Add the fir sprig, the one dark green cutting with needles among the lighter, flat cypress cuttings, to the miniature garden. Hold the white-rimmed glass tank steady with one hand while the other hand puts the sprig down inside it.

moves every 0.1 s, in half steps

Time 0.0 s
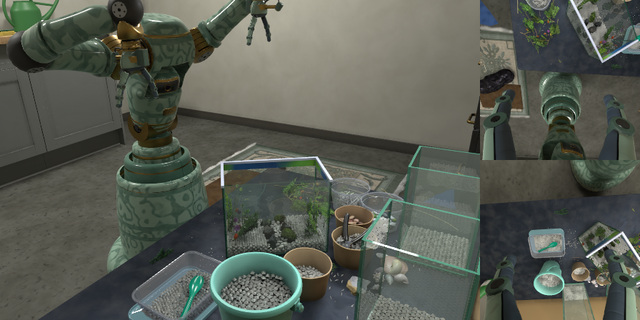C522 R448545447500600500558500582084t500451596i500549597e389521462 L515524514500600500443500418083t500550596i500451597e516491577

R500498503 L500498503
R500504503e507512496 L500506503e510520494
R501520502e511540491 L501522502e525552489
R501538502e514562488 L501538502e534580484
R501548502e512572489 L501548502e534590481
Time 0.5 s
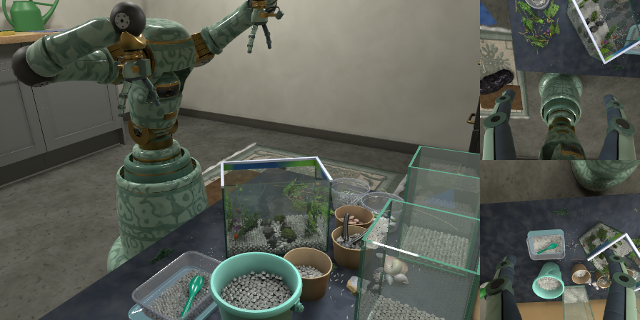C522 R448551447500600501558500582084t500450596i500549597e390528460 L515530514500600500443500418083t500550596i500451597e520501575

R498548501500500500500e511570491 L500550503e530590482
R497544503e509566492 L498544504e525584480
R498532504e512562492 L497532505e520574480
R498516504e510540494 L495516504e513554481
R498500504 Le506528489
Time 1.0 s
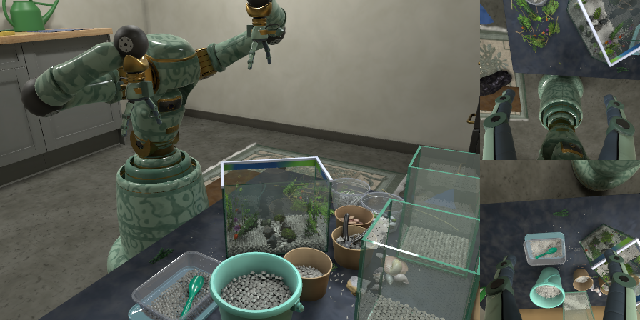C522 R448560447499600501558500582084t500450596i500549597e392544458 L515539514500600500443500418083t500550596i500451597e526521571

R498494504499500498500
R500498503
L500500503
hold
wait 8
R500502503500498500500t500501500i500499500 L501500502t500499500i500501500
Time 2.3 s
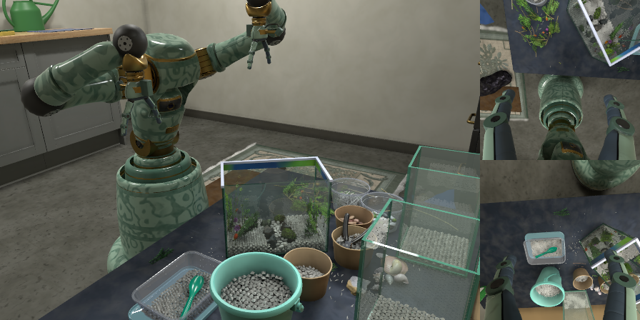C522 R448560447500600500558500582084t500450596i500549597e392544458 L515539514500600500443500418083t500550596i500451597e527522570

R498518504500488500500t500508499i500489497 L506506495496504498500t500490500i500512500
R498536504500476500500t500512496i500488496 L512516487493510495500t500488500e500498503
R497550503500468500500t500511494i500489493 L520526480490516495500t500489500i500511500e500494506
R497558503500464500500t500510492i500488490 L526530475489518494500t500492499i500510499e500498503
R498560504500462500500t500512491i500490492 L529536469486520493500t500494500i500510500
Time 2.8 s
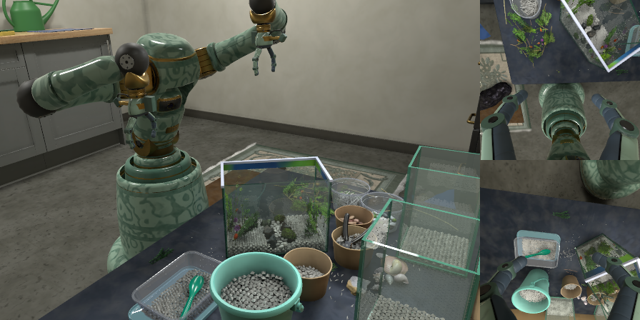C522 R447570447500600501539499592059t500464591i500533591e388546460 L519544509503600494434497425061t500536597i500464597e527521571

R498560504499462498500t500505499i500496501 L530536468485522492500t500495500i500504500
R498558504499462498500t500499499i500500498 L530538468485522492500t500495500i500505500
R498558504498462501500t500498498i500498497 L530538468485522492500t500500501
R498558501498462501500t500500497i500499496 L532538467486522493500t500499501i500512499
R498558501500464500500t500502497i500498498 L532536467486522493500t500498500i500501500
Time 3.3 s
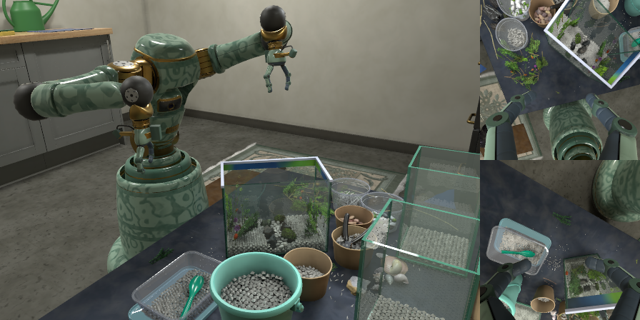C522 R447587448500600500504500600047t500469586i500527586e385547461 L527554500507598479420493440047t500532597i500474597e529528570

R498560504500464500500t500503498 L530536468485520492500i500499500
R498560504500462500500t500503499 L530538468485520492500t500501499i500498500
R498558504499462498500t500503500 L530538468486522493500t500498499i500498500
R498558501499464498500t500502500 L530536468488522492500
R498558501500464500500 L530536468486522491500
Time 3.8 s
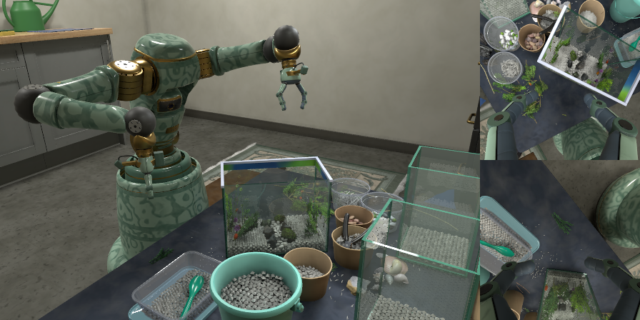C522 R447603448500600500470500595043t500473585i500526585e386549461 L536564490508594466410493458044t500528596i500474597e530536567

R498558504500462500500 L530538468485522492500t500499500
R498560504500462500500 L530538468486522493500
R498560501500462500500 L529538469486522493500
R498558501500464500500 L528540468485522492500
R498558504500464500500 L527540471485522492500
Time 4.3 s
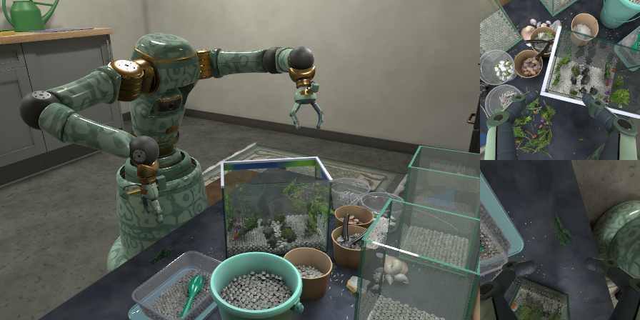C522 R446620448500600501439500579042t500473584i500526585e389553460 L544575481506588453403495478043t500528596i500473597e529544563

R500558503499462498500 L523542472485522492500
R498558501499464498500 L522544473486520493500
R498558501498470501500 L516540478490516495500
R498558504498476501500 L511534485493510495500
R500548503500486500500 L505528490495506497500
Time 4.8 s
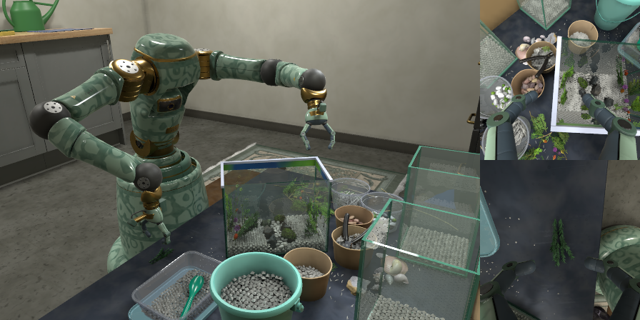C522 R446634448500600500420500559042t500473584i500526585e394559459 L549585474503583444400499493043t500528596i500473597e527552558

R498536501 L502522496
R498520501e513506497 L499510498
Re510500496
R501498502
hold
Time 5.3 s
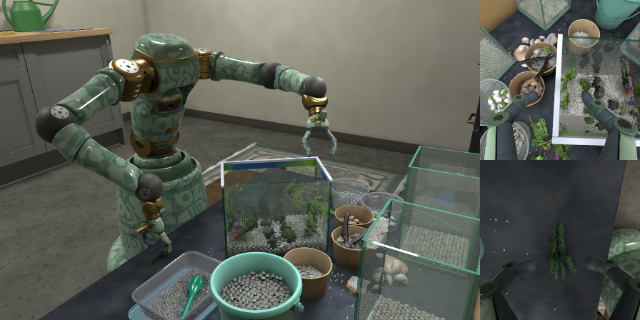C522 R446641448500600500417500556042t500473584i500526585e396560458 L550589472503582442400500495043t500528596i500473597e526554556

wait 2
R500496503 L498496504
L498496507
R498496501
R498496501
hold
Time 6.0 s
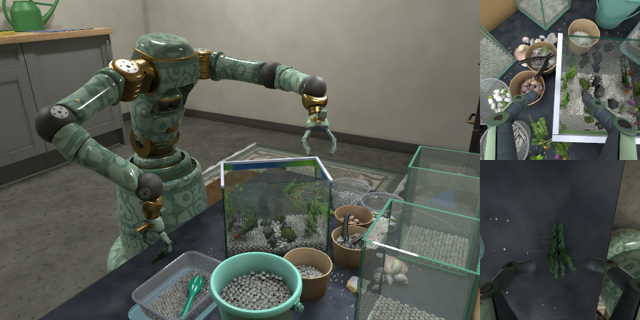C522 R446641449500600500417500556042t500473584i500526585e396560458 L550589473503582442400500495043t500528596i500473597e526554557

hold
R500500503
R501504504
R501508504
R503510503
R503510503499500498500
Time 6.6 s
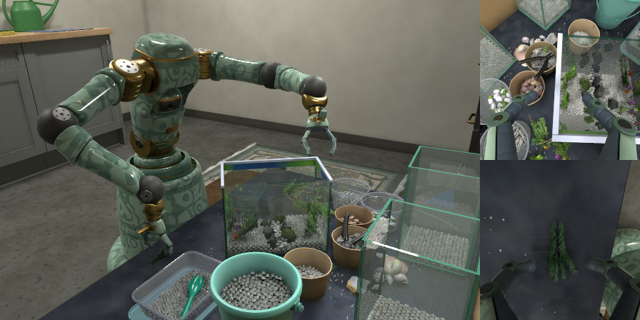C522 R447643449500600500417500556042t500473584i500526585e397561458 L550589473503582442400500495043t500528596i500473597e526554557

R503508503
R500508503
R500510503
R500510503
R500510503
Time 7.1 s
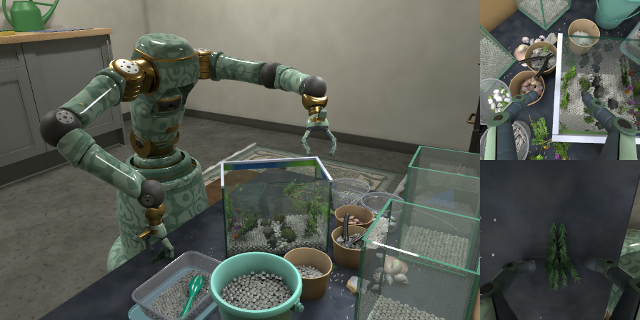C522 R447646449501600500417500556042t500473584i500526585e398563458 L550589473503582442400500495043t500528596i500473597e526554557

R498508501
R500508500
R500510500
R500512503
R500496503
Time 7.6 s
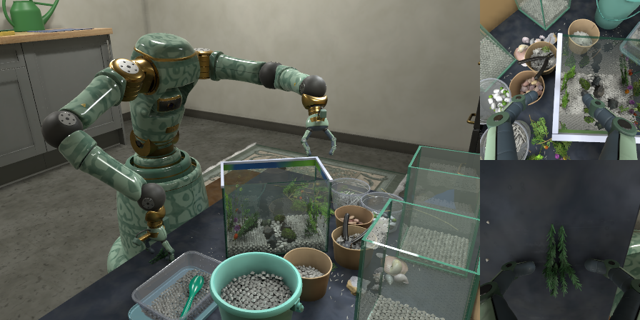C522 R447648449500600500417500556042t500473583i500526583e399564458 L550589473503582442400500495043t500528596i500473597e526554557

hold
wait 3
Ri500501501
Rt500505500i500495500
hold
hold
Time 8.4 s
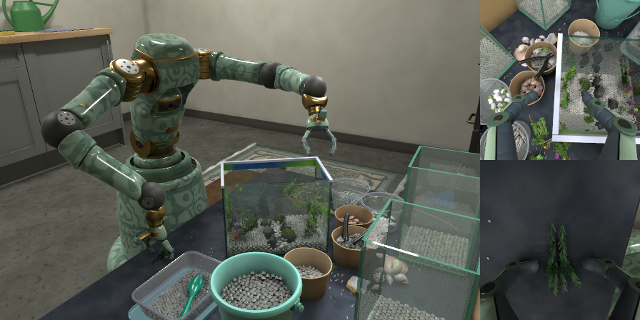C522 R447647449500600500417500556036t500477584i500523585e399563458 L550589473503582442400500495043t500528596i500473597e526554557

Rt500502500i500495500
Ri500495500
Rt500499500i500495500
Rt500496500i500495500
Ri500495500
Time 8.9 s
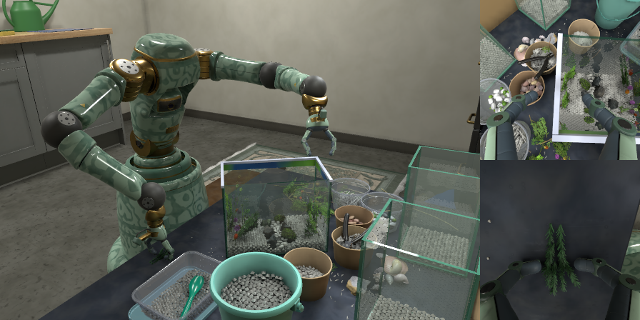C522 R447647449501600500417501556029t500477584i500517585e399563458 L550589473503582442400500495043t500528596i500473597e526554557

Rt500498500i500495500
Ri500495500
Ri500495500
Ri500495500
Ri500495500
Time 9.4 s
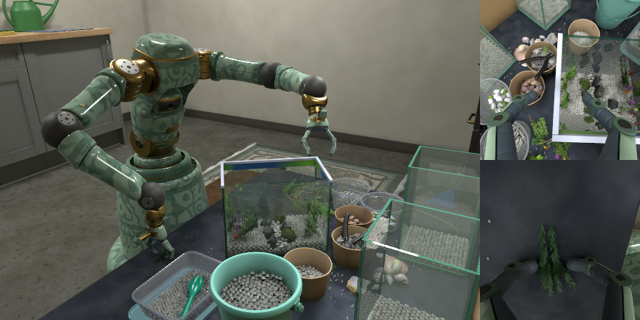C522 R447647449501600500417501556025t500475584i500510585e399563458 L550589473503582442400500495043t500528596i500473597e526554557

R500500500t500506499i500498498
Rt500508499i500498498
Rt500509499i500497498
R500502503i500494498
Ri500492497
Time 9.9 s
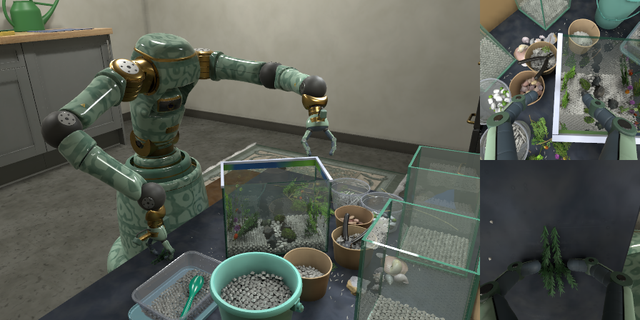C522 R447647449501600500417501556023t500478585i500511585e399563458 L550589473503582442400500495043t500528596i500473597e526554557

hold
Rt500507498
hold
hold
R497494503 L500504503t500495500i500505500
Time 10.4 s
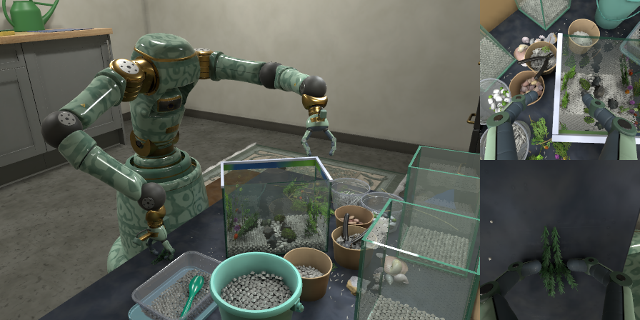C522 R447647449501600500417501556022t500478584i500511585e399564458 L550589473503582442400500495043t500528596i500473597e526554557

R498484504 L500510503
R501468502 L500514503t500495500i500505500
R504454502500502500500 L500516503t500495500i500505500
R512436505500512500500 L500520503t500498500i500503500
R522422507500524500500 L500522503t500494499i500510498
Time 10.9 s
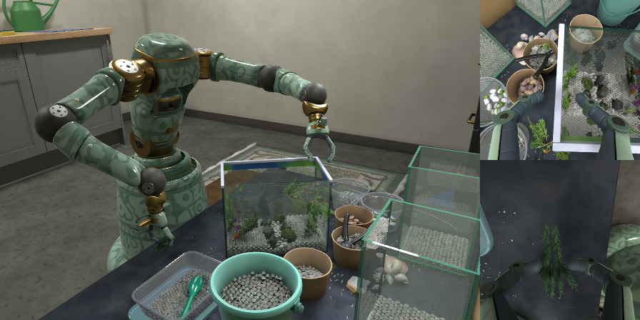C522 R449636450501600500421501561022t500479585i500511585e396560458 L550594473503582442400500495030t500521596i500480597e526556557

R534412508500530500500 L498520504t500498500i500504499
R538408510500532500500 L498518504t500492498i500511497
R542408511500534500500 L500516503t500501501i500498501
R542408511500534500500 L500514503
R542406511500534500500 L497510503
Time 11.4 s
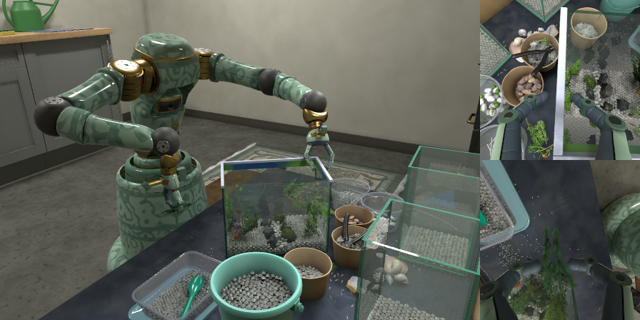C522 R459612452500600500443500582022t500479585i500511585e397555457 L551599473503582442400500495023t500518596i500484596e525559556

R543408510501534502500 L497508503
R550412512501532502500e546486486
R557418514500532500500 Li500499500
R568428517500534500500 L498498504
R577440521500534500500
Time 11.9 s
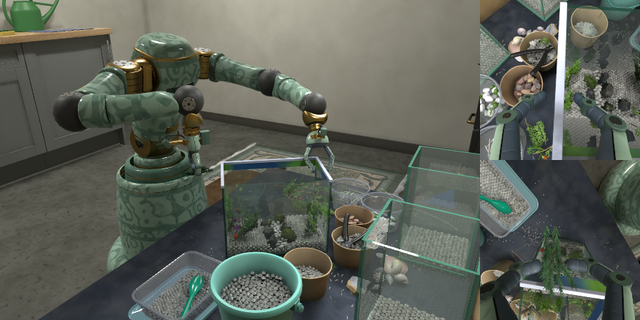C522 R475591455500600500471499596022t500479585i500511585e410552454 L550600473503582442400500495026t500519597i500482597e525560556

R585454521500534500500
R591466521500532500500
R595482523500532500500
R596494522500534500500
R596504522500534500500
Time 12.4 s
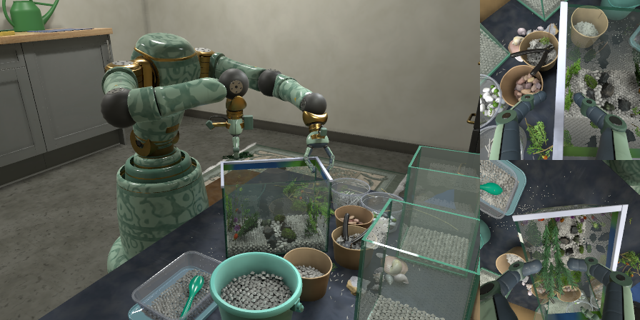C522 R497585460500600501498499600022t500479585i500511585e435551455 L550600473503582442400500495026t500519597i500482597e525560556

R592508523500532500500
R582508521499528498500
R571506517499524498500
R554504513500518500500
R539502511500514500500
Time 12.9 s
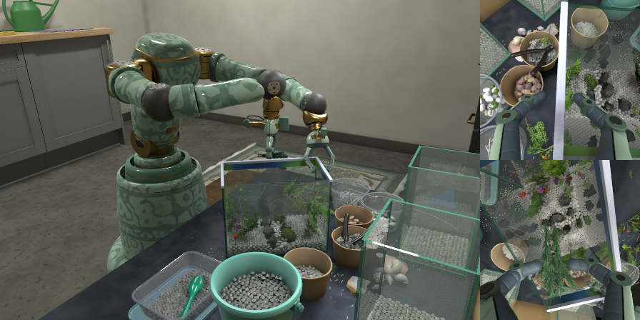C522 R519587464499600501523499597022t500479585i500511585e455551464 L551600473503582442400500495026t500519597i500482597e525560556

R519500507
R505500503
hold
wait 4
R496498501
hold
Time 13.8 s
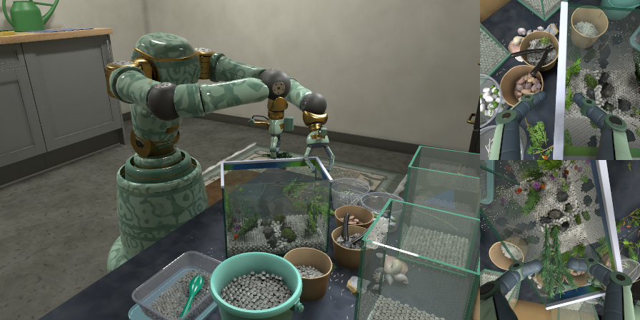C522 R521588465500600501525499597022t500479585i500511585e458551466 L551600473503582442400500495026t500519597i500482597e525560556

hold
hold
R498500501 Lt500494500i500505500
R498502501
R497504503 Lt500494500i500505500
R497506503 Lt500494500i500505500
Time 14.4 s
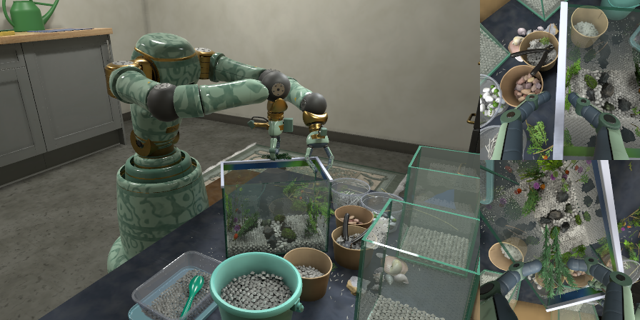C522 R521588465500600501525499597022t500479585i500511585e458551466 L551600473503582442400500495016t500513597i500486597e525560556

R498508501 Lt500494500i500505500
R498510501500502500500 Lt500494500i500505500
R500522503 Lt500494500i500505500
R500536503 Lt500494500i500505500
R500554503499500498500 Lt500498500i500505500
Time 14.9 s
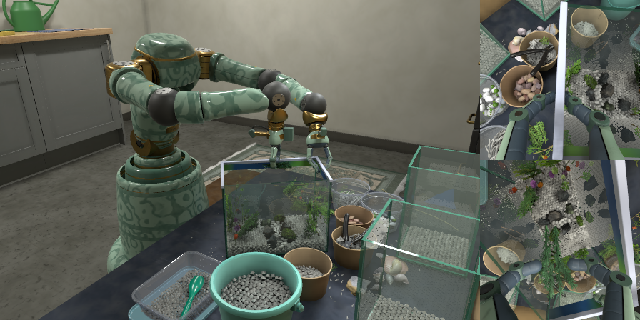C522 R521596465500600501526499597022t500479585i500511585e458554466 L550600473503582442400500495002t500505597i500493597e525560556

R498568501 Lt500500499i500505500
R498584501 Lt500494497i500506497
R498594501 Lt500488494i500513493
R498594501 Lt500483491i500519488
R498588501 Li500519488
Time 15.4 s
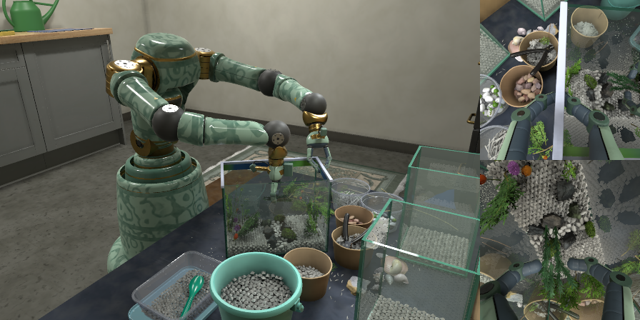C522 R521619465500600500526500597022t500479585i500511585e458565469 L550600473503582442400500495000t500504597i500494597e525560556

R498578501
R498568501
R497554503
R497542503
R498530501
